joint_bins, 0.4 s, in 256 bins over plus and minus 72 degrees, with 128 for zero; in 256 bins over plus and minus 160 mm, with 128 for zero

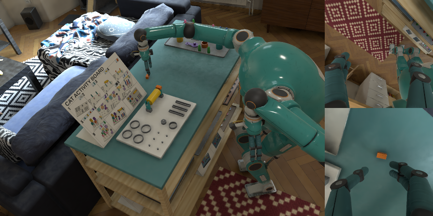R joints 103 66 -49 68 83 -106 117, 627 -337 873, -1 0 -100, -3 -100 0, 47, tips 0 -32 146, 12 32 146, -12 32 146. L joints 136 132 -62 136 -48 114 -46, 241 378 1007, 0 0 -100, 0 -100 0, 126, tips 0 75 145, 12 -74 147, -12 -74 147. Torso joints 331. Base. Camera 495 1008 1923, 5 -69 -72, -99 8 -14

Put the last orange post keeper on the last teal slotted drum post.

134 117 124 102 126 125 114 80 128 132 129 128 126 128 128 126 128 128 128 128 128 128 128 128 255 128 128 128 128 128 128 128 128 128 128 128 128 128
